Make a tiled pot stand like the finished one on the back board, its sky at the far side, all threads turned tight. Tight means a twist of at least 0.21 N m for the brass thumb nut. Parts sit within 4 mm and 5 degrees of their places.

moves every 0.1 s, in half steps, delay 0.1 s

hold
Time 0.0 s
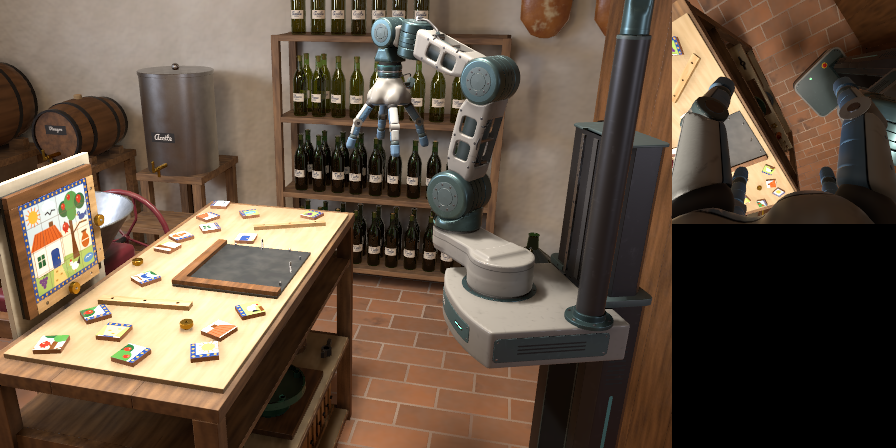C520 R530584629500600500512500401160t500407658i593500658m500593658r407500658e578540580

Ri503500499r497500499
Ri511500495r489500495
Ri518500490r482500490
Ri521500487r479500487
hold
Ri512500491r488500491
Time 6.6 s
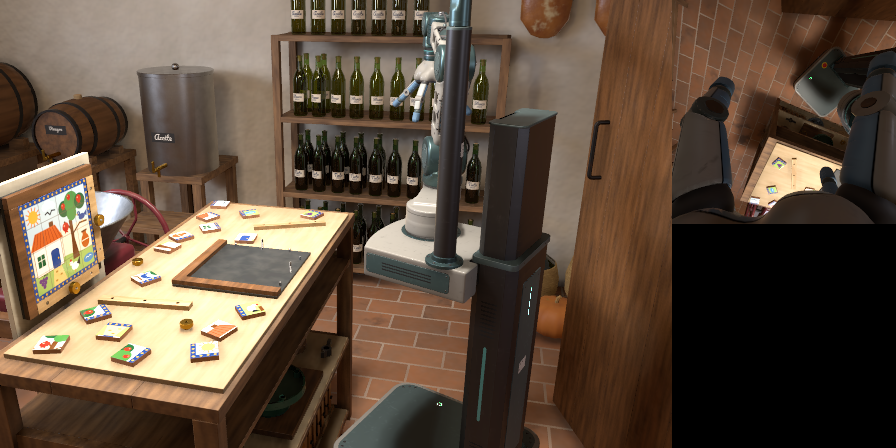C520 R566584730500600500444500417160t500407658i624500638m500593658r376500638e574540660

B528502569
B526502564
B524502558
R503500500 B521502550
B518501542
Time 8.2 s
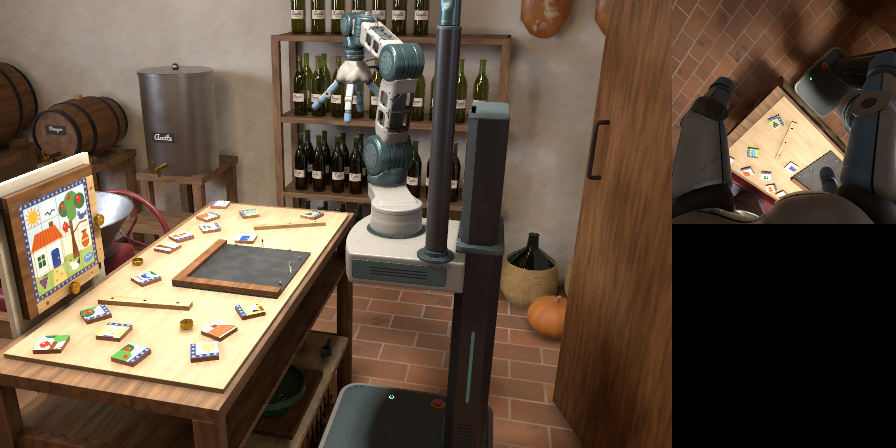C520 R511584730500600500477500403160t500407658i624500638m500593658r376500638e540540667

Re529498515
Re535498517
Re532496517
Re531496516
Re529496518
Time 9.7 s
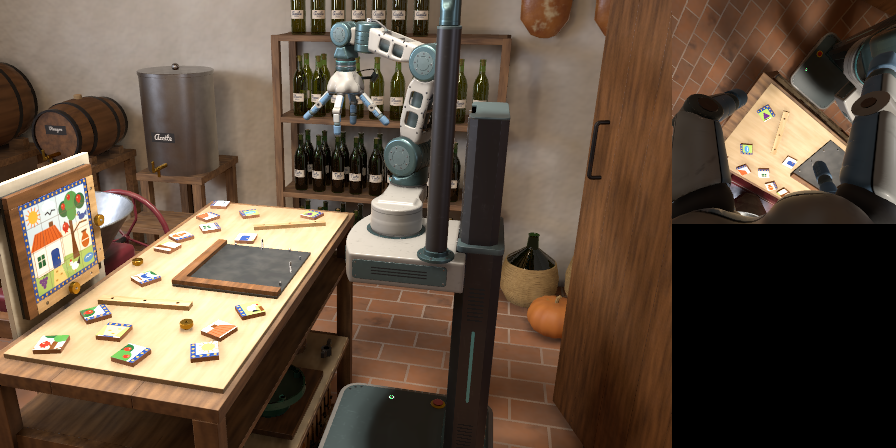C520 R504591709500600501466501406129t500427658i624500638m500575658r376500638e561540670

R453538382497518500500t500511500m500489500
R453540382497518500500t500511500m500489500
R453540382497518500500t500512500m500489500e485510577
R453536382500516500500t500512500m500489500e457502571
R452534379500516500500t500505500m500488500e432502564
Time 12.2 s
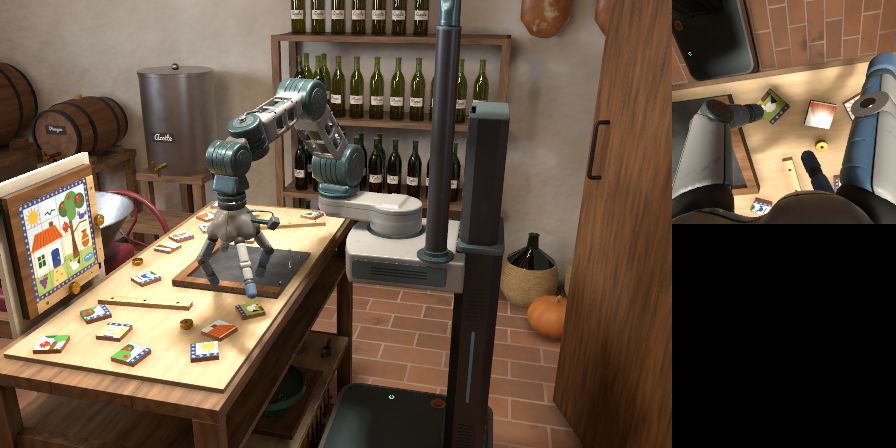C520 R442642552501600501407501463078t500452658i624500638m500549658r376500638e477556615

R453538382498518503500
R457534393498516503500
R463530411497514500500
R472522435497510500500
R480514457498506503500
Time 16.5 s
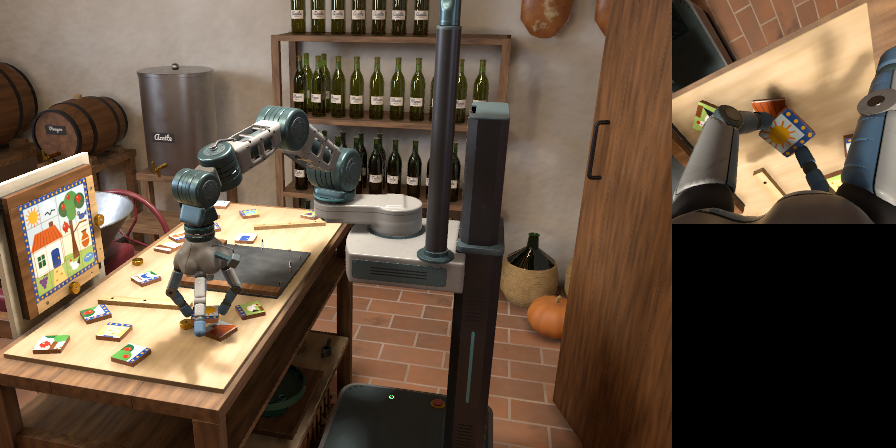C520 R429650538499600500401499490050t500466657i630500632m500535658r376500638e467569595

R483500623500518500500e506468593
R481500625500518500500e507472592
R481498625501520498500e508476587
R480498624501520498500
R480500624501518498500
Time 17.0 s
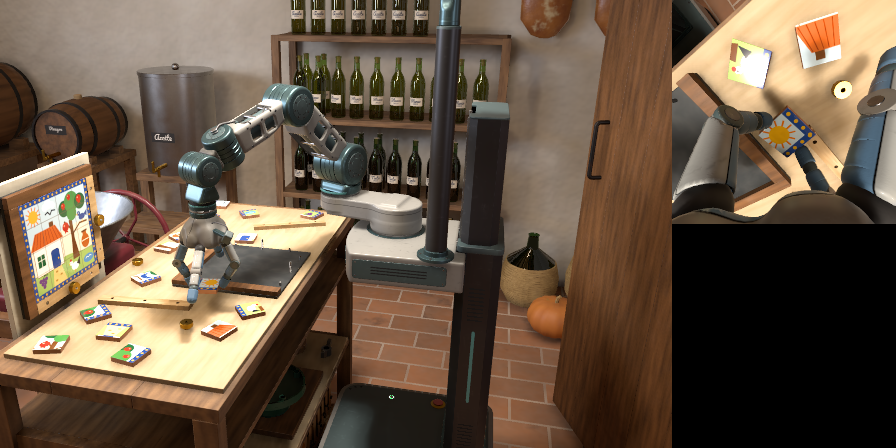C520 R424650571499600500400499507050t500466657i630500632m500535658r376500638e469560620

R480500624501518498500
R483504613501518498500
R487506599500514500500
R488506574500510500500
R492504552501508498500
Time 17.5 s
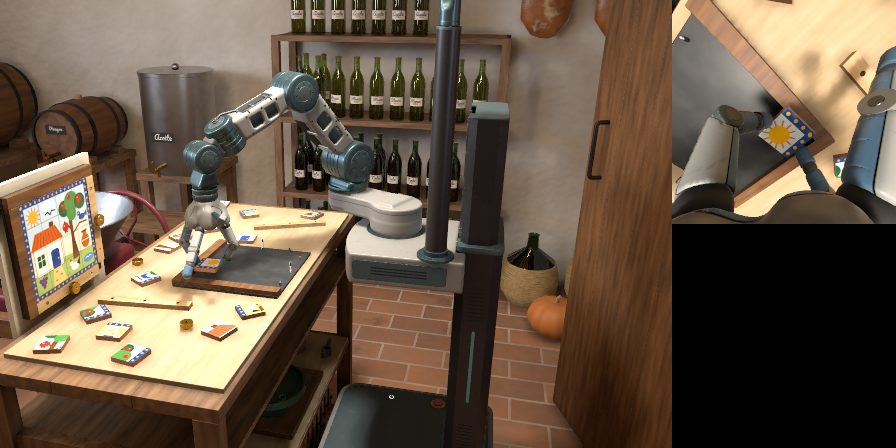C520 R420651601500600499402500522050t500466657i630500632m500535658r376500638e472555639

R495502526
hold
R500500500
hold
R500504500
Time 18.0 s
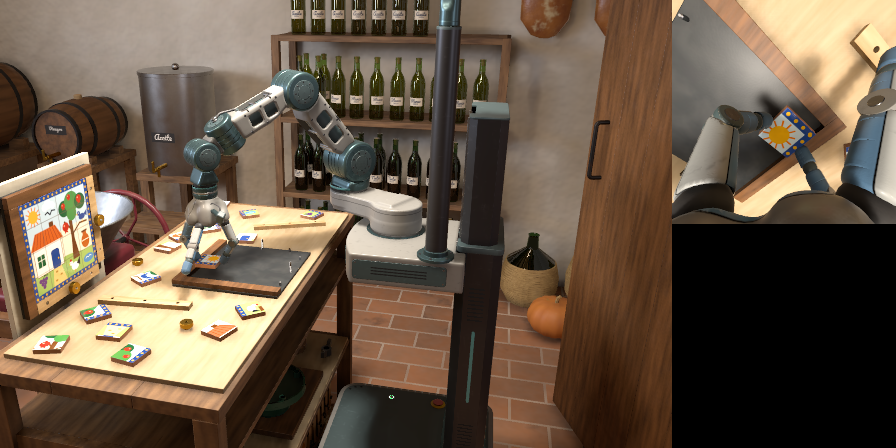C520 R419652606500600500403500524050t500466657i630500632m500535658r376500638e472554642

R500520500
R501538498
R501540498
R500530500
R500516500
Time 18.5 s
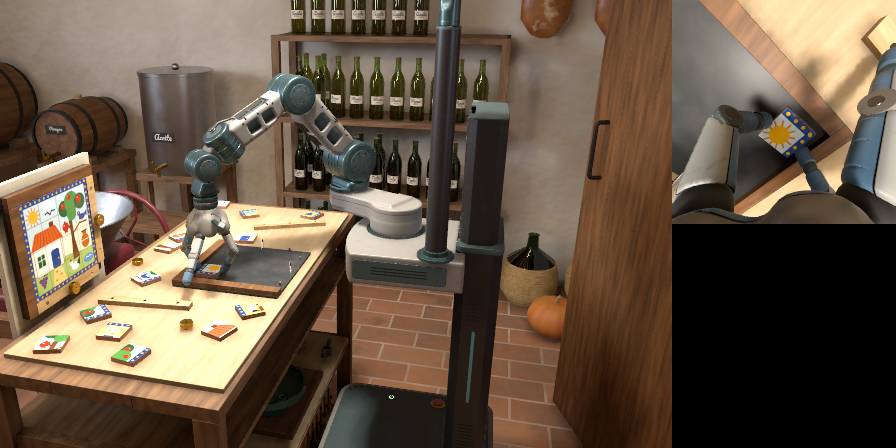C520 R419659605501600500403500524050t500466657i630500632m500535658r376500638e470556641

R498506499
R498502493
R497502490
hold
R501502496500500500500
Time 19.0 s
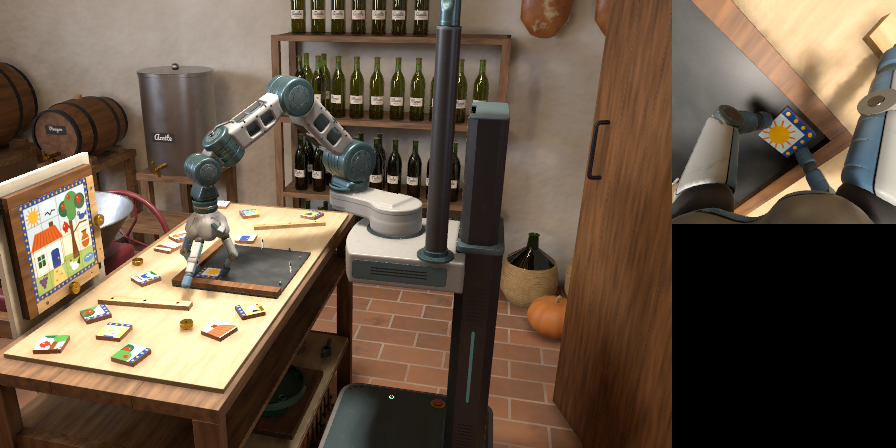C520 R418660605500600500403500524050t500466657i630500632m500535658r376500638e469557640

R500502497
hold
Rt500506498m500490497
Rt500502499m500497499r499500500
R500500500t500499500m500501500r499500500
Rt500497500m500504500r501500501
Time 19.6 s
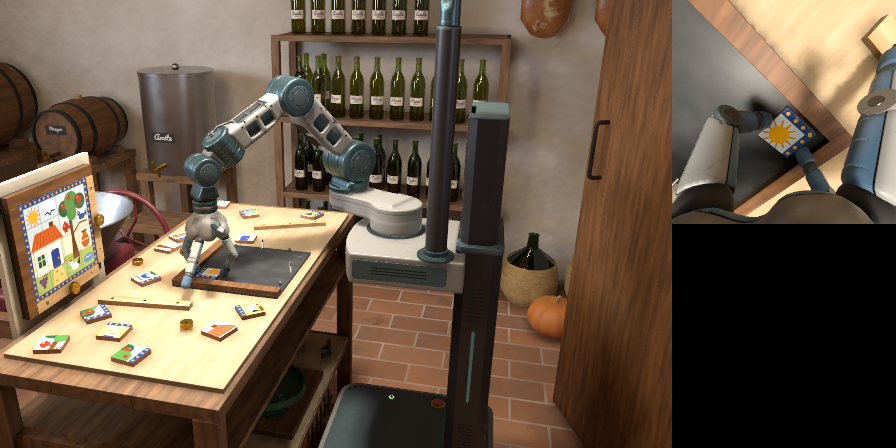C520 R418660604500600500403500525051t500466657i630500632m500535658r375500637e469557639

R500498500499500502500t500495500m500505500
R503496500501500511500t500486500i497500503m500514500
R504492501505502519500t500489500i496500504m500516500
R500488503508502526500t500491500i496500504m500516500
R492490504508502526500t500497500i497500503m500513500
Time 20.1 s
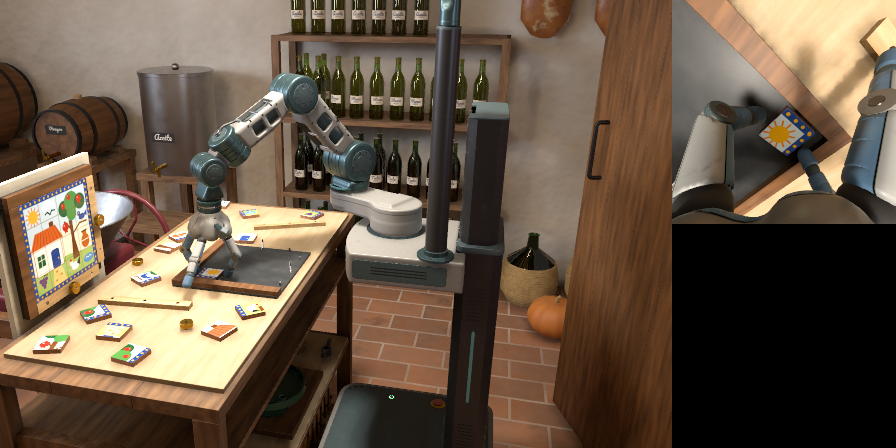C520 R419659604493600502403493525071t500453657i627500635m500543657r376500638e472555639

R482494506505500516500t500499500m500508500
R475498506t500501500m500498500e494508498
R468500505i499500501m500494500e487512500
R469500507e484514501
R474500505
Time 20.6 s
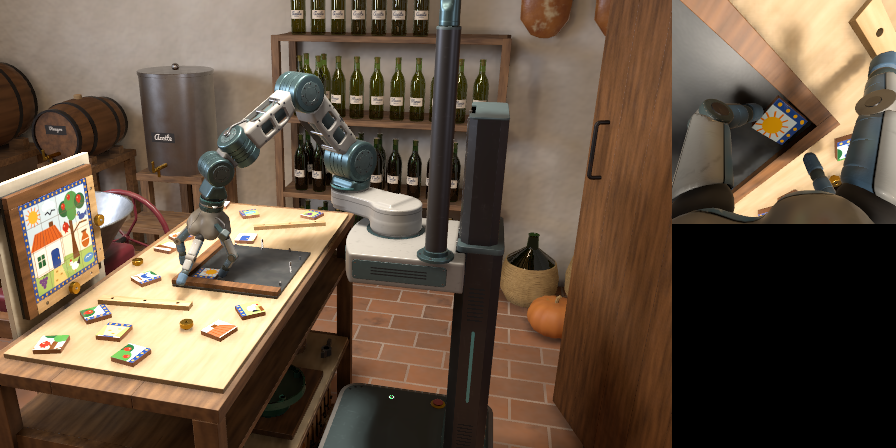C520 R413658606481598505405480525082t500451657i625500638m500552657r376500638e474555638

R481500505
R486500505
Rt500504500
R493502502t500506500
Rt500507500
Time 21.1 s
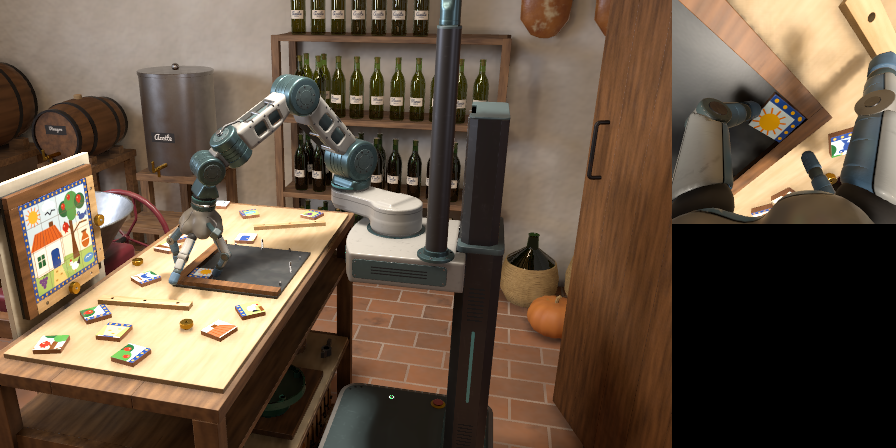C520 R409658606481598505405481524084t500447658i624500638m500549657r376500638e472557638

R495502504t500508499
Rt500509499
Rt500510499
R503500502498502499500t500511499
R510494500498502496500t500511499
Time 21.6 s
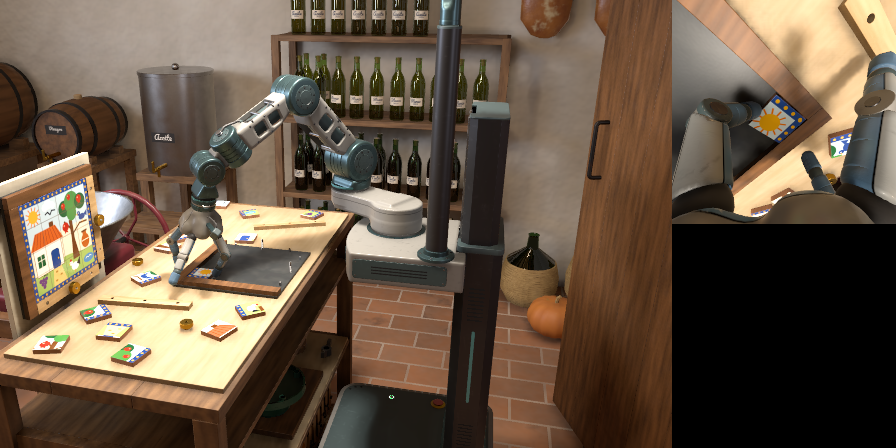C520 R410658606482598505405481524082t500448658i624500638m500549657r376500638e472557638

R509476502t500510499
R502458507501498498500
R499464527501490498500t500504499
R497480553500482497500t500501499
R495494585498472496500t500497500
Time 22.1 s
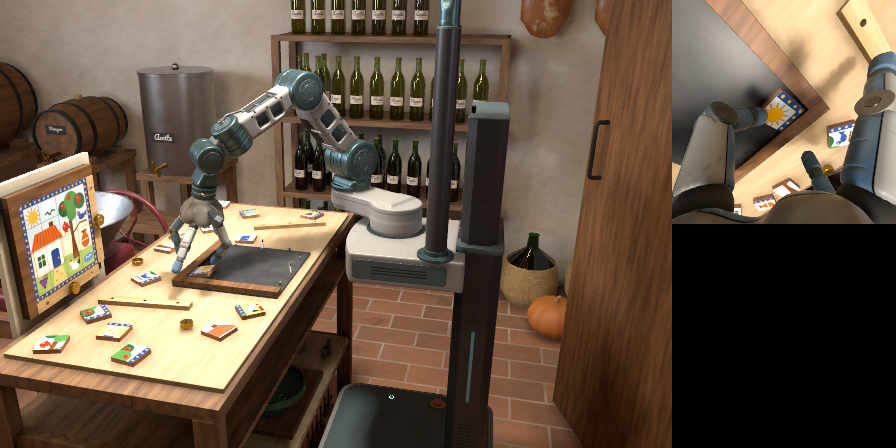C520 R411651610484599504404483520071t500459657i624500638m500549657r376500638e474554641

R493498606498464496500t500494501
R493500619500460497500t500494501
R493500623501460496500
R491500625501458496500
R491500625501458496500
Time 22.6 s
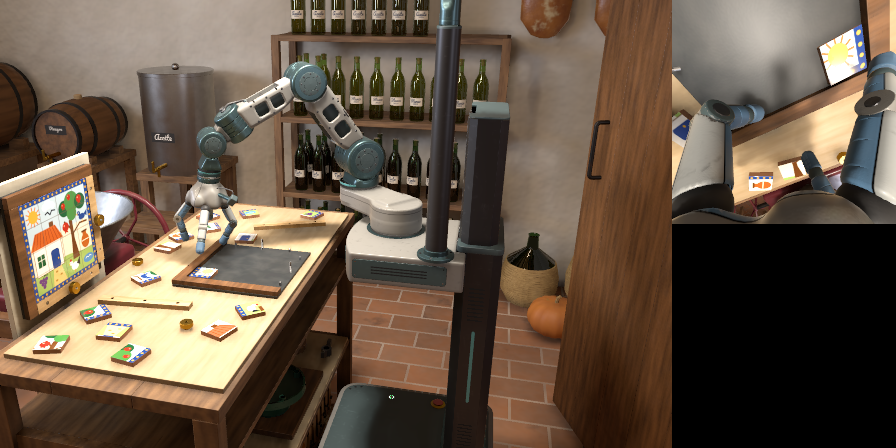C520 R409651639487599498402487487078t500452657i624500638m500549657r376500638e477551658

R493498626501458496500
R491500625502458494500e499516560
R490500624504458495500e496522558
R493500623502458497500
R493500623502458497500
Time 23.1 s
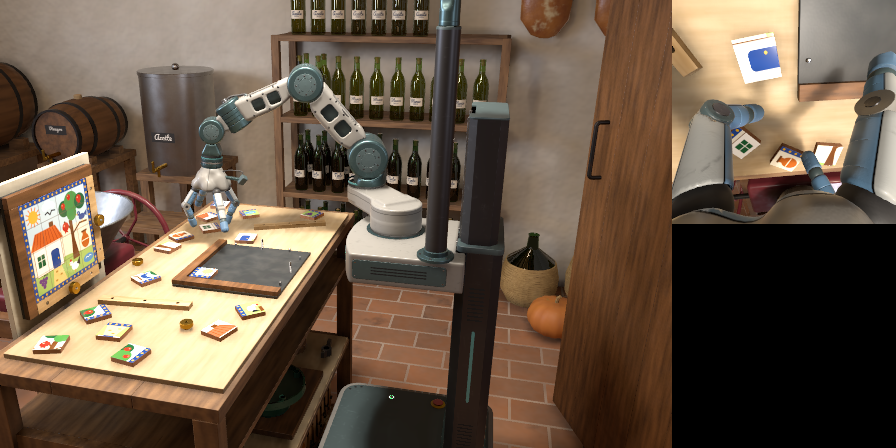C520 R407651672492600495414491449078t500452657i624500638m500549657r376500638e477554675

R491502625502458497500
R490500624504460498500
R493500623504458498500
R493500623505458496500
R491502622505458496500
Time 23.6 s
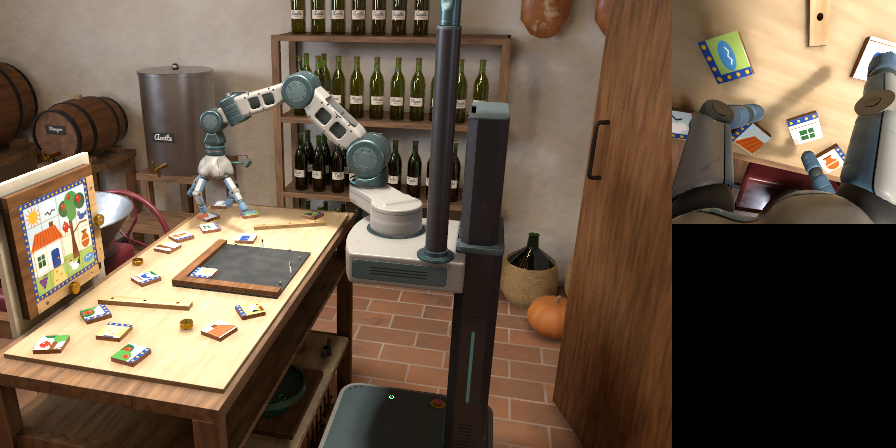C520 R405651705497600495440494420078t500452657i624500638m500549657r376500638e473561690

R491500622506458499500
R492500621506460499500
R492504611506462499500
R491508597506466499500
R493508573504474501500
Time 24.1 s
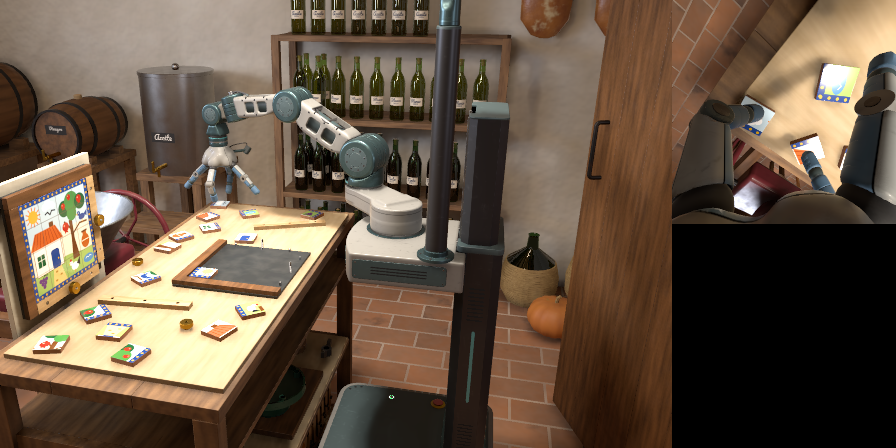C520 R403651737500600498474498403078t500452657i624500638m500549657r376500638e466573703

R496506550504484501500
R496502525504492501500
hold
hold
hold
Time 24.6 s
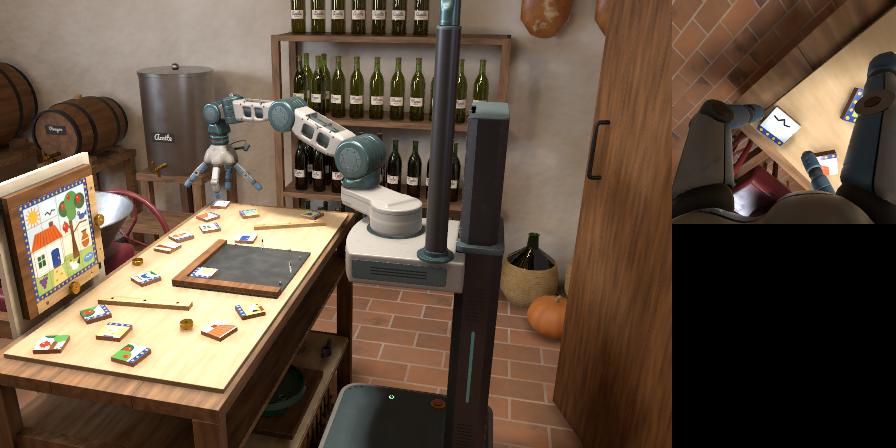C520 R402652746500600500485500401078t500452657i624500638m500549657r376500638e463581707

R495494481500510500500e502496494
R486490456500522500500
R480490428500536500500
R475496412500546500500
R472502402500550500500
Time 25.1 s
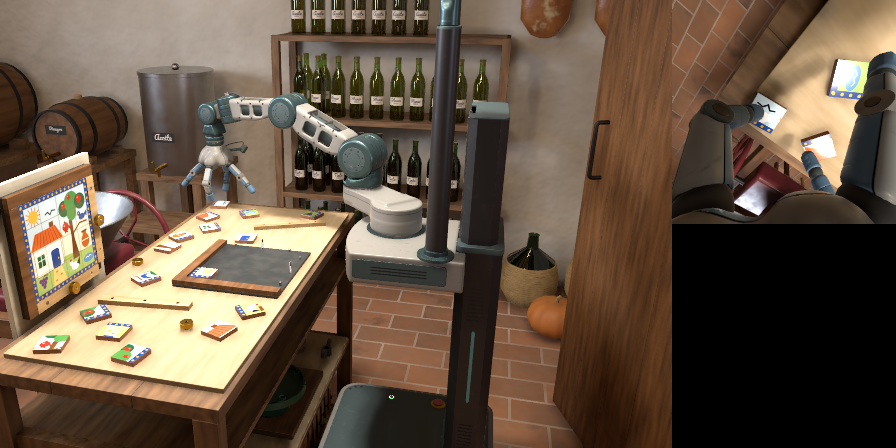C520 R399651735500600500465500406078t500452657i624500638m500549657r376500638e463578703

R475506405500550500500
R481506427500538500500
R489506456497524500500
R495504481497512500500
hold
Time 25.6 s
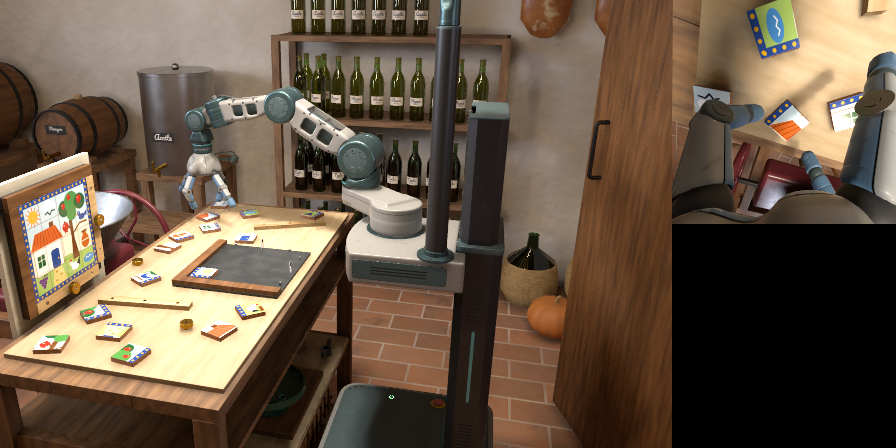C520 R394652717500600500435500424078t500452657i624500638m500549657r376500638e461572693

hold
hold
R502528501500502500500t500505500m500496500
R502554501
R501554498500502500500t500505500m500496500
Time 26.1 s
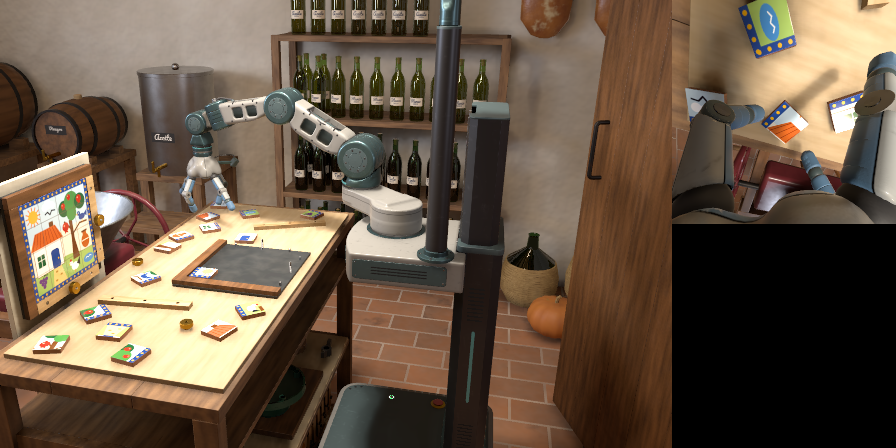C520 R394656716500600500434500425074t500454657i624500638m500547657r376500638e461573693

R500532500t500505500m500496500
R500516500t500505500m500496500
R500508500t500505500m500496500
R500504500t500505500m500496500
Rt500505500m500496500
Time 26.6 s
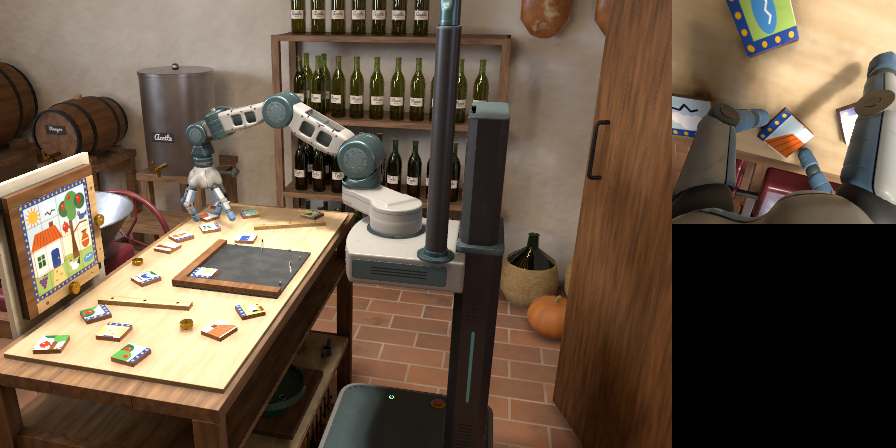C520 R394662716500600500434500425061t500461657i624500638m500542657r376500638e459575693

Rt500505500m500496500
Rt500505500m500496500
Rt500505500m500496500
Rt500501500m500499500
Rt500506497i497500502m500491497r501500502
Rt500512495i493500506m500482493r504500503
Rt500515494m500477491r507500506
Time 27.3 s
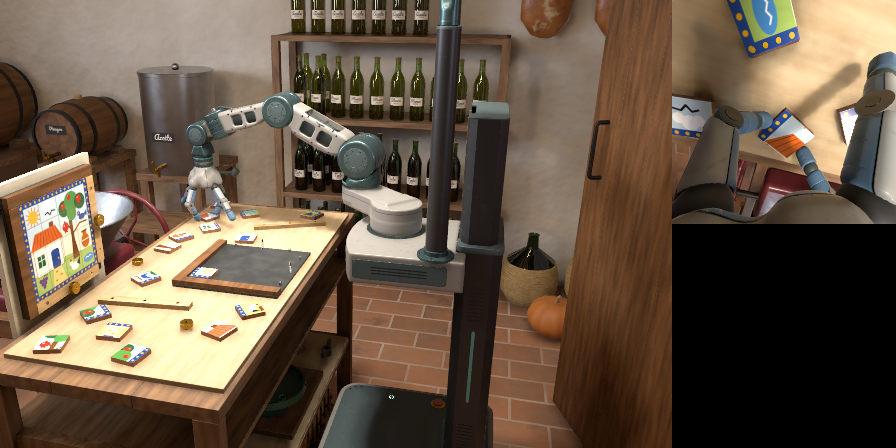C520 R394662716500600500434500425052t500466657i623500639m500537657r376500638e459575693

Ri493500505r507500506
Rt500513496i505500496r494500495
Ri506500495r495500495
Ri506500495r497500497
Ri503500497r497500497
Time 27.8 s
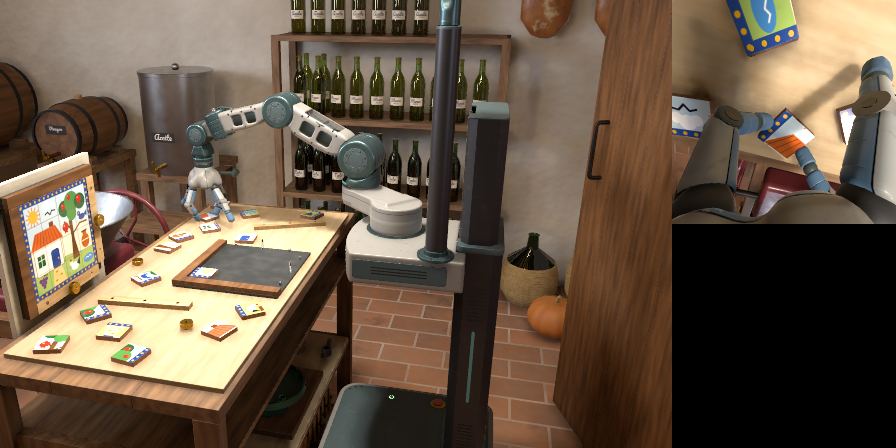C520 R394663716500600500434500425049t500468657i621500641m500536657r378500640e459576693

Ri503500497r496500496
Ri503500497
Rr498500498
hold
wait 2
R500478500e509498502
